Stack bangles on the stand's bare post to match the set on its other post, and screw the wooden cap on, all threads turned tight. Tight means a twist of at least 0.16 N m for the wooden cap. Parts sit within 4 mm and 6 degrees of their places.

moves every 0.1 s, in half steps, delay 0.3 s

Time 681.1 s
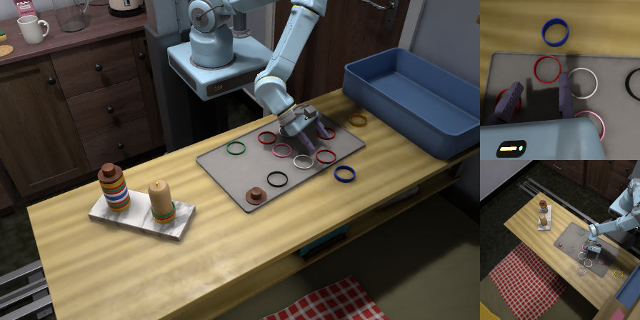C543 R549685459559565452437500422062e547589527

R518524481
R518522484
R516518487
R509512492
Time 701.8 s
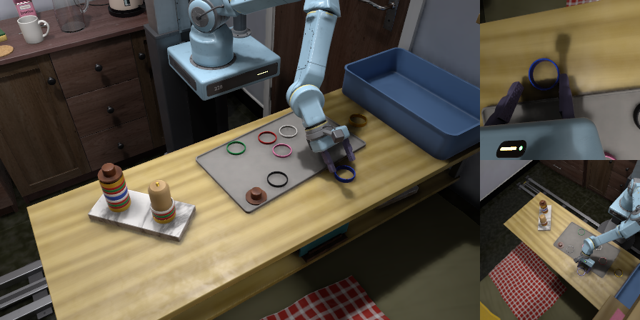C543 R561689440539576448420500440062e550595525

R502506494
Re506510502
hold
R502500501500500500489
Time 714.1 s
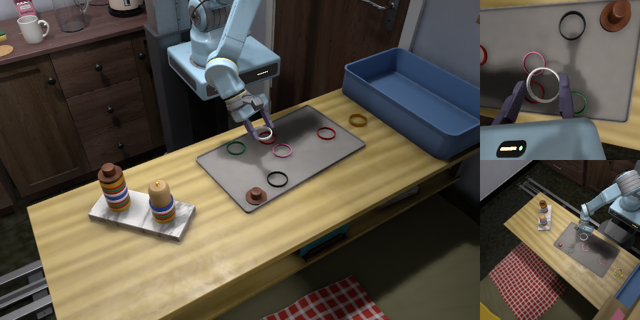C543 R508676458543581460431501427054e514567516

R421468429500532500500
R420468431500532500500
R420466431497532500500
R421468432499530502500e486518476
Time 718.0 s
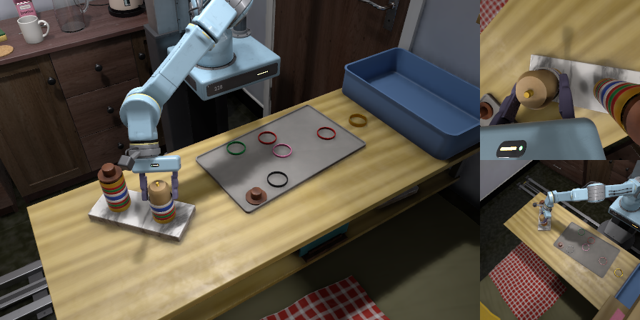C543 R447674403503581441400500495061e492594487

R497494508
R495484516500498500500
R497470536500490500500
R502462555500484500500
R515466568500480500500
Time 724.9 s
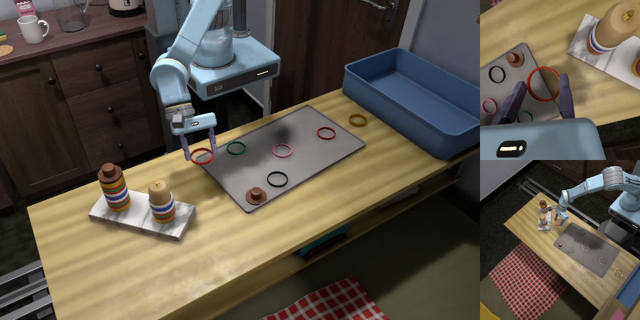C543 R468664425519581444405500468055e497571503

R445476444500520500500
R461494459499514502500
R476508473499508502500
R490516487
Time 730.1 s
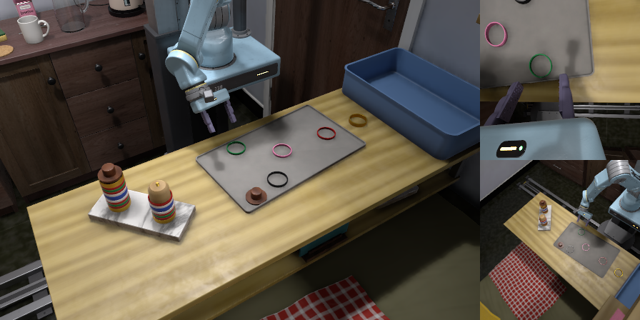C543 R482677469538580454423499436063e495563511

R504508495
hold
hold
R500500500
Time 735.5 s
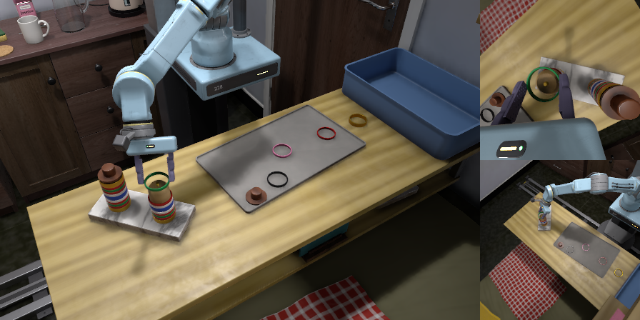C543 R447661403507581441401500489055e487584492

R500534500
R500526500
R500512500
R500504500
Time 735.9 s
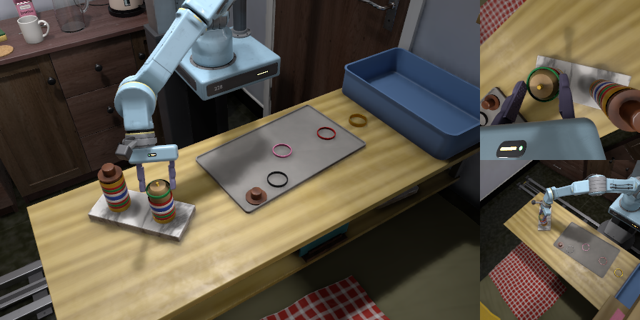C543 R447668403507581441401500489055e486587490

hold
hold
hold
R500498500500500500510
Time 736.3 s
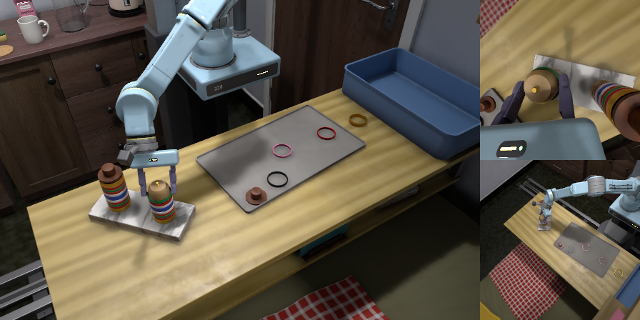C543 R447670403507581441401500489055e486588489

R500498500500500500508
hold
hold
hold
hold
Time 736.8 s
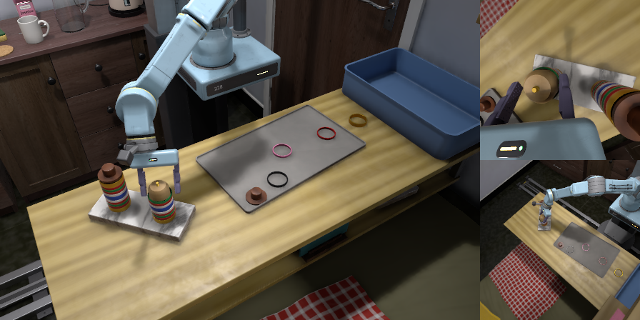C543 R447670403507581441401500489063e486588489

R497494508
R493484518
R492470539500496500500e501464521
R499464556500492500500
R516468564498490499500
R536480564500490500500
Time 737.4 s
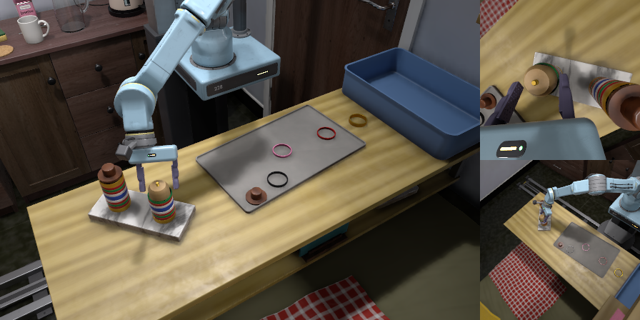C543 R446668405507581441401500489063e486586490

R563496563500488500500
R584508562500486500500
R593516564500484500500
R591516562500484500500
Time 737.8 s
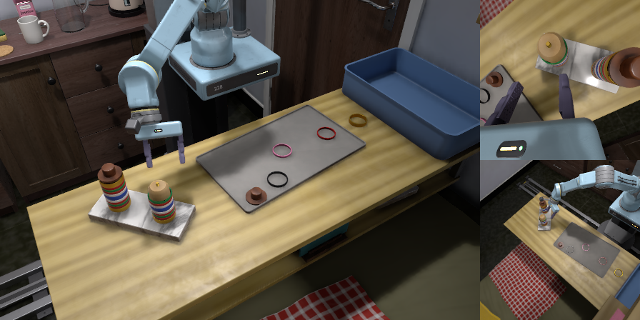C543 R453662421512580441402500480063e489572500

R594516562500484500500
R594514562500484500500
R592516561500484500500
R592516561501484498500
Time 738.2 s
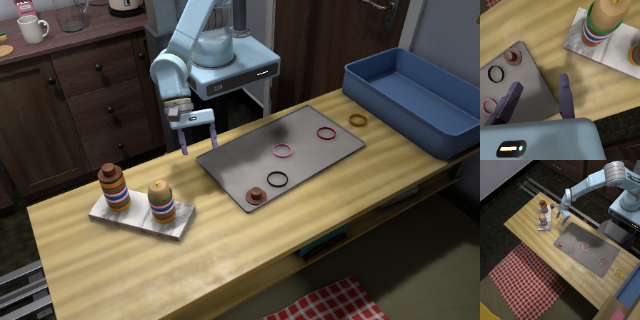C543 R470665433518580442405500470063e494567507

R594516562501482498500
R594516562498482499500
R592516561498484499500e555498536
R589516561500484500500
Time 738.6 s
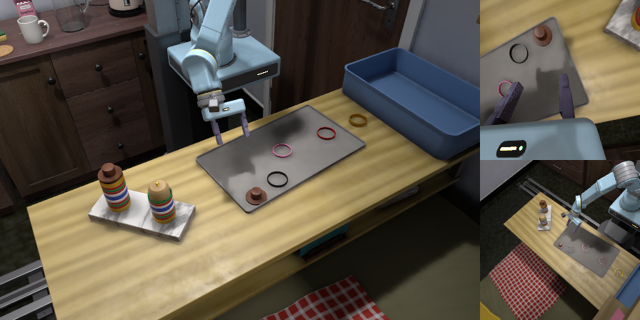C543 R493669448526580446410500457063e506562516

R591514562500484500500
R594514562500484500500
R594516562500484500500
R591516562500486500500
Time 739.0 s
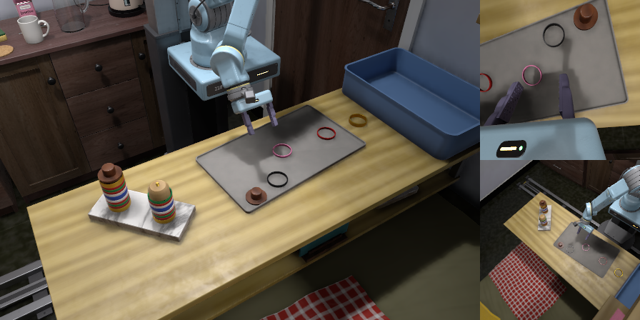C543 R510672460532579448415500447063e515562523

R589516561500486500500
R593516564500486500500
R585514557500488500500
R578516550500490497500
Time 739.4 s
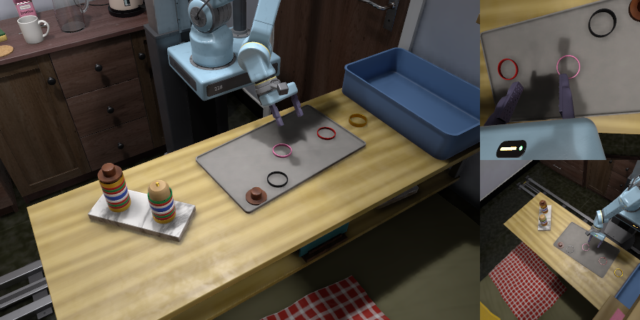C543 R533675476538579452423500437063e529563535

R560524527500494497500
R546532506500496500500
R529528495
R513518493
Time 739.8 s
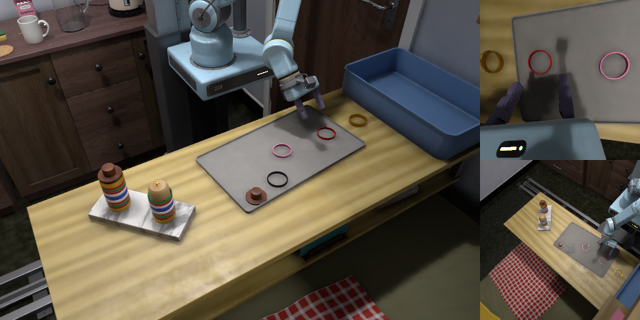C543 R548678486542579455427500432063e537565543

R504508495
R501504496
hold
hold
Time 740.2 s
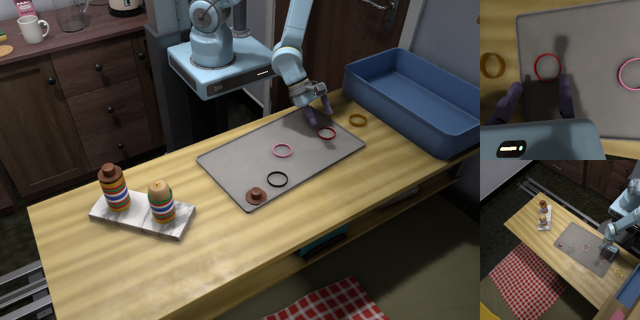C543 R554684485542579455428500431063e543571544

hold
R505510494
R508520486
R512528482
R514528483
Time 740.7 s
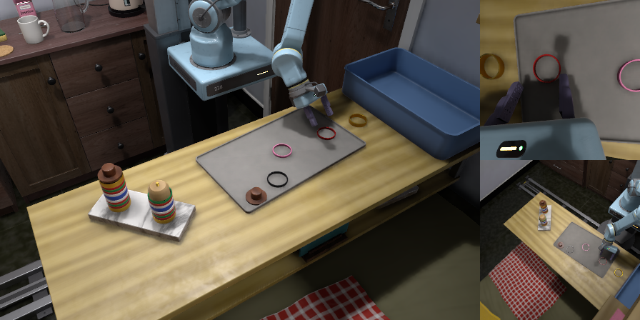C543 R554684485543579455428500431063e543571543

R514526486
R511522486
R507512491
R502506497
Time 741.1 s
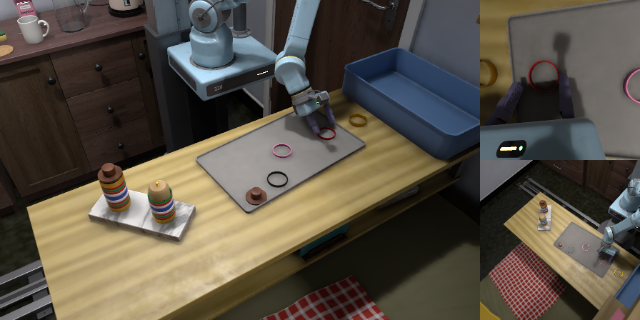C543 R556689481542579455428500431063e546577540

hold
hold
R500500500500500500489
hold
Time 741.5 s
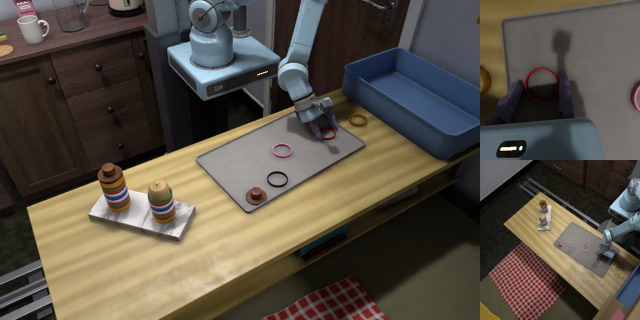C543 R558693479542579455428500431063e548580538

hold
hold
R500500500500500500495
hold
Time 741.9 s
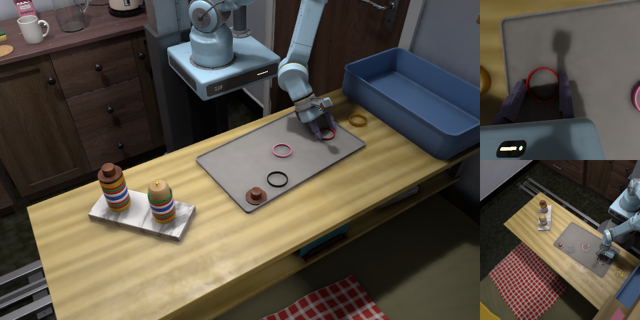C543 R558693479542579455428500431055e548580538

hold
R497488498
R491474493500502500500
R472462483500506500500
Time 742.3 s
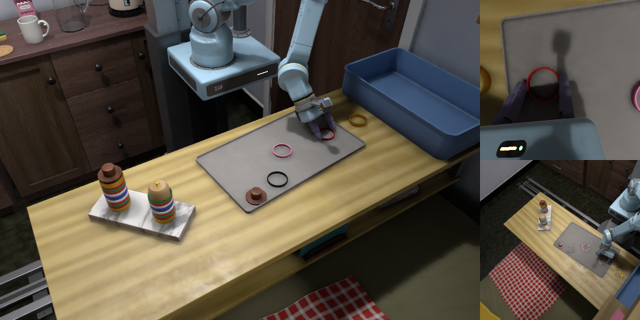C543 R558693479542579455428500431054e548580538

R457456471500508500500
R437460457500510500500
R421470445500514500500
R413476439500514500500
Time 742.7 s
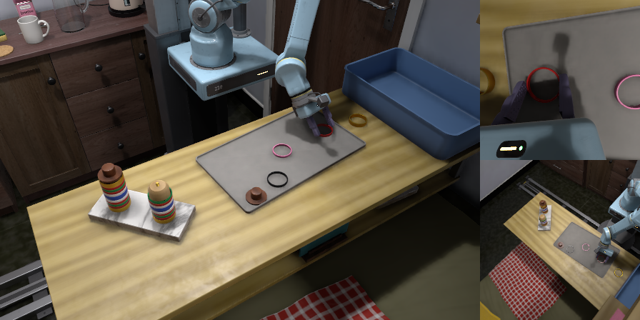C543 R554686477541579454426500433054e545576538

R412476440500514500500
R409476440500516500500
R411476439500516500500
R412476437500516500500
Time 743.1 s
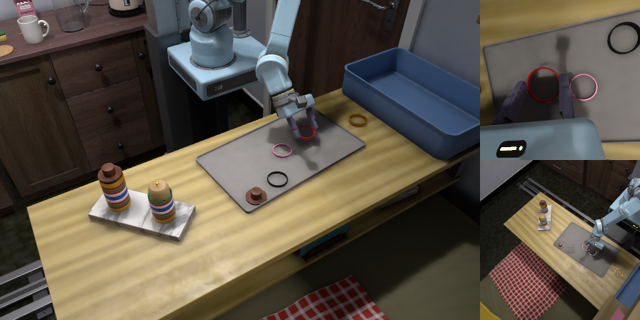C543 R537680465537579451420500440054e534570531

R414476441500516500500
R412476440500516500500
R411476442500516500500
R411476442500516500500
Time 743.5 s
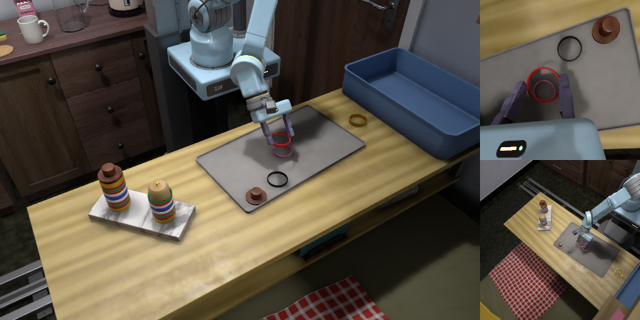C543 R518675451531579447413500450054e522567522

R414476441500516500500
R412476440499516502500
R412476440500516500500
R415476443500516500500
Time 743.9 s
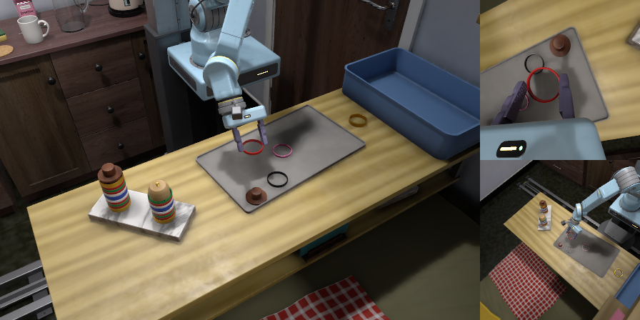C543 R497669437523579443407500462054e507566513

R414476441500516500500
R414476441500516500500
R414476441500514500500
R414476441499514502500
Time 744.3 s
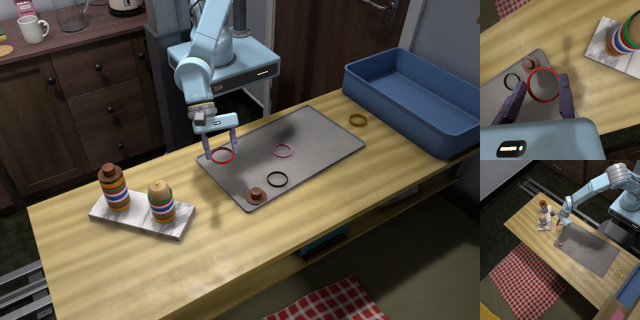C543 R478664424516579441403500474054e497568507

R414476441499514502500
R421478445498510499500
R431482452498508499500
R452498467500506500500
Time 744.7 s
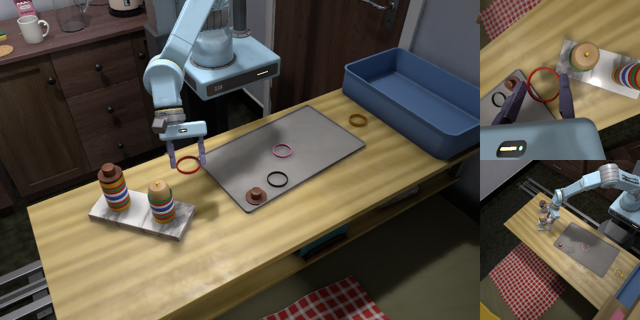C543 R461659413510579440401500483054e491571502

R469510478499504502500
R486518489
R495516496
R502510501
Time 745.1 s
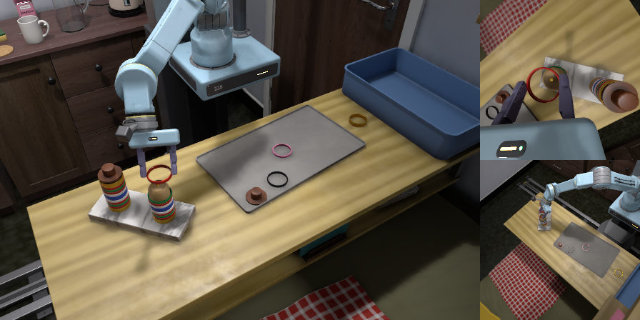C543 R448657403507579439401500489054e484578495

R502506501
hold
hold
hold
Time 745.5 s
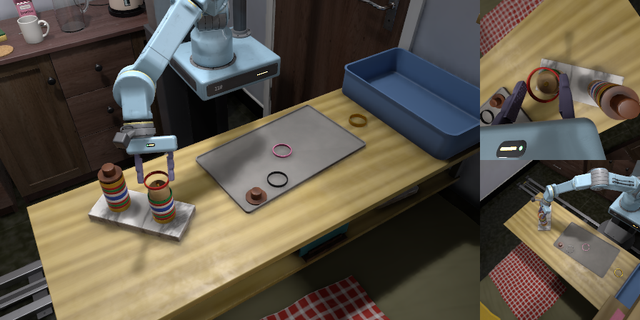C543 R447660403506579438401500489054e483580494

R500508500
R498518499
R498524499
R499524502
R499526502
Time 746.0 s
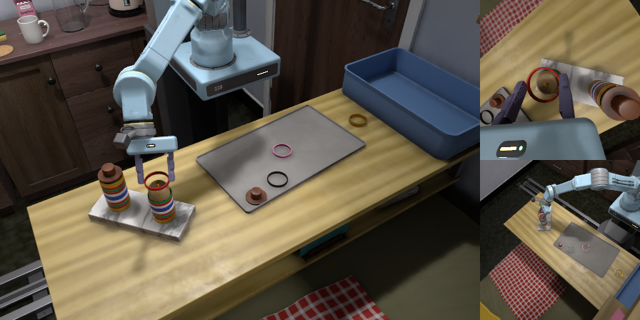C543 R447661402507579438401500489054e483581493

R500524500
R501516498
R502510501
R500504500
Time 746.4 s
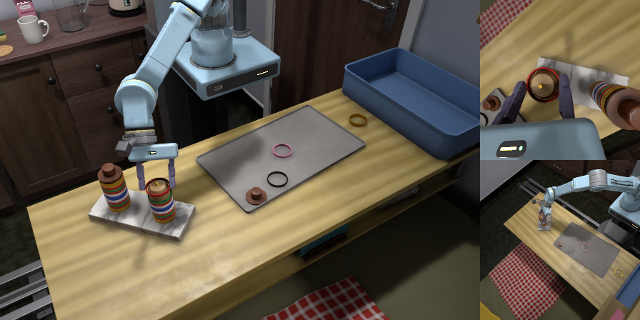C543 R447667403506579438401500489054e482584491

hold
hold
hold
R500500500501500498510
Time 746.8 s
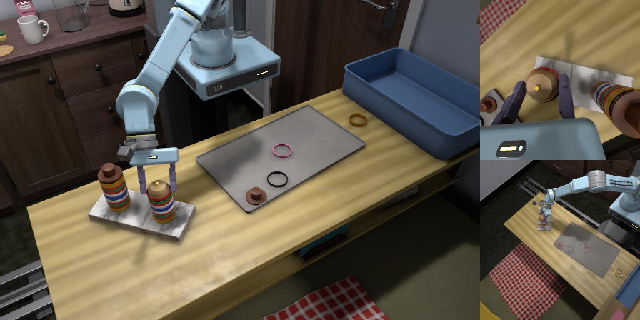C543 R447669402507579438401500489054e482584491

R500500500501500498508
hold
hold
hold
hold
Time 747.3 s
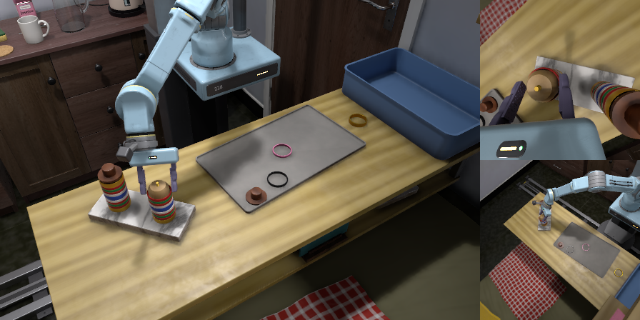C543 R447669402507579439401500489062e481585491

R497494508
R495486516500498500500
R494472533500494500500
R497462552500490500500
R511466560500488500500
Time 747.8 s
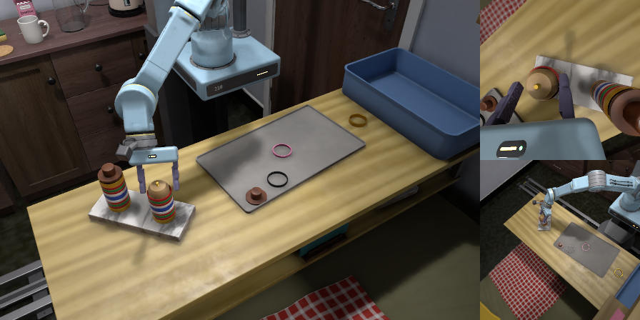C543 R446668403507579439401500489062e481584491

R529476559500486500500
R555494556500484500500
R576506556500482500500
R587512554500480500500
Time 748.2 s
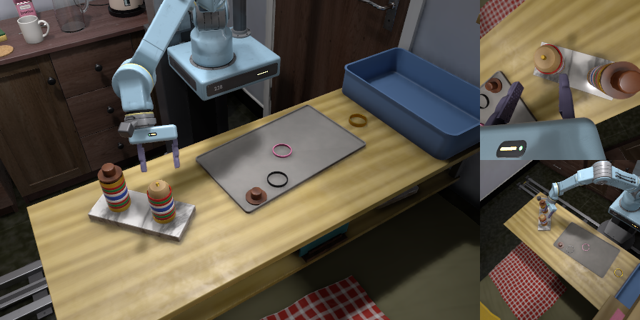C543 R449660416513579440402500480062e480571500

R588514553500480500500e534476527
R589514556500480500500
R593516556500478500500
R593514556501478498500
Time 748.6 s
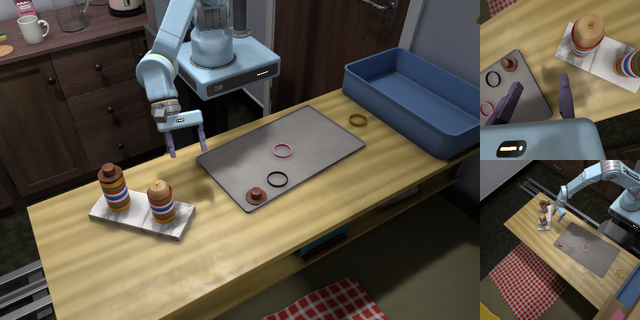C543 R464662427520578441405500468062e484566506

R590514554501478498500
R592514555500476500500
R592514558500476500500
R592514555500478500500
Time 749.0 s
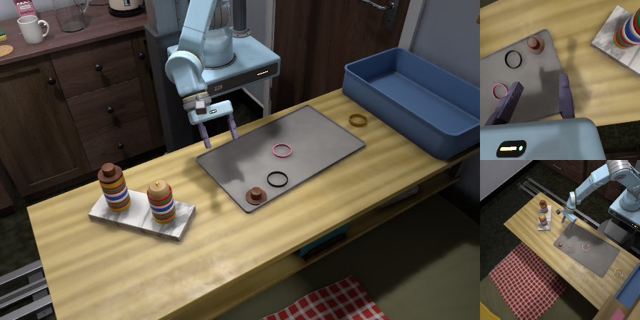C543 R486665440531578446413500451062e493561513

R592514555500476500500
R592512555500476500500
R590512557500476500500
R593514556501478498500
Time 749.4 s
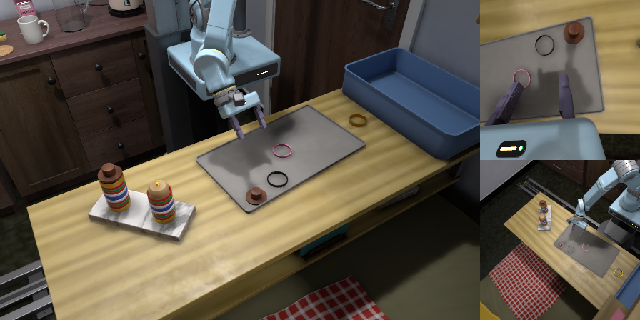C543 R504668451538578451421500438062e498559517

R595516558501478498500
R590514557500478500500
R593514559500476500500
R592514558500478500500
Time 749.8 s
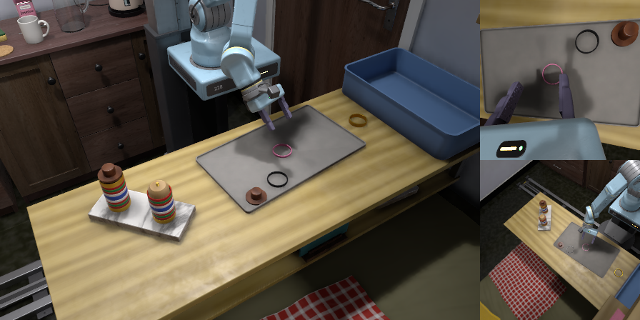C543 R524671464547578458433500425062e507559522

R592514558500478500500
R590512557500480500500
R590512557500480500500
R590512557500482500500
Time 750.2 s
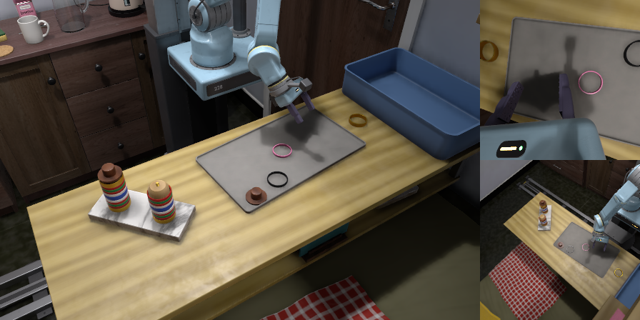C543 R544674477553578467447500415062e517560527

R588512557501484498500
R584514555501484498500
R578518547500486500500
R563526527500490500500
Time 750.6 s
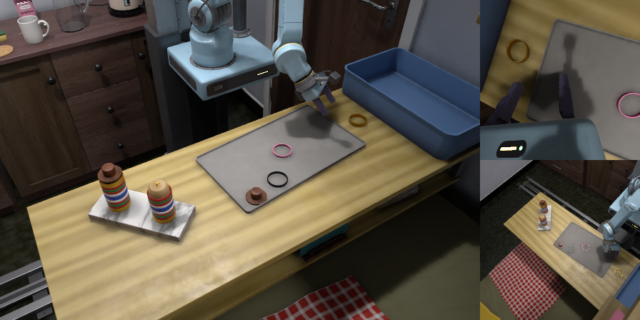C543 R566677491557578476461500408062e529562535

R548530510
R530526501
R516516500
R504506498
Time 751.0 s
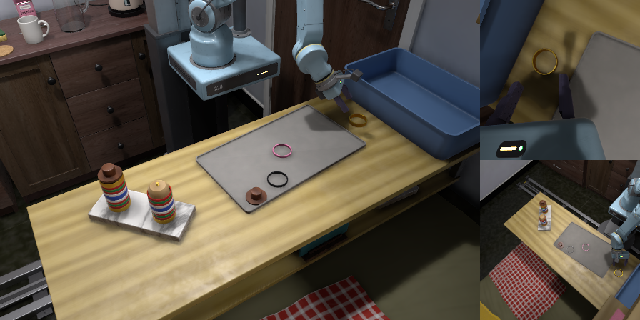C543 R579682498559578480468500405062e535566539

R501504498
hold
hold
hold
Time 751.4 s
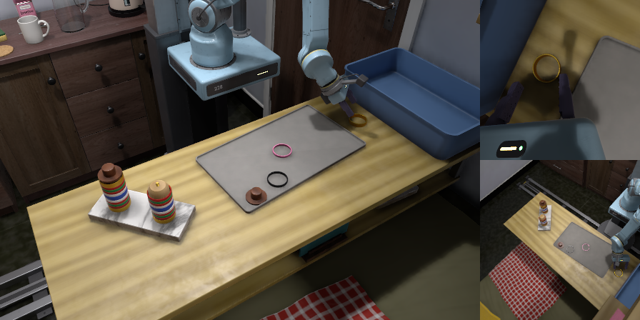C543 R582685497559578480468500405062e539570538

R505510497
R513520493
R520528491
R522530492
R521528493
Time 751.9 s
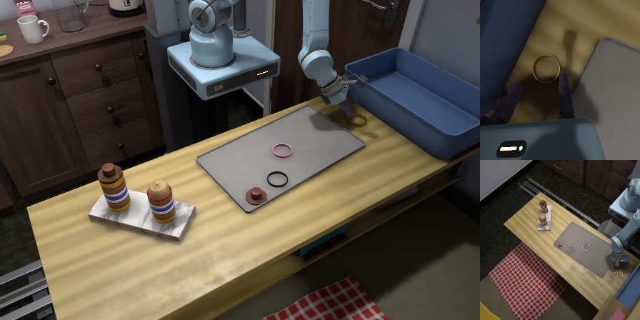C543 R583686497559578480468500405062e540571538

R517522495
R511512496
R504508498
R501502498
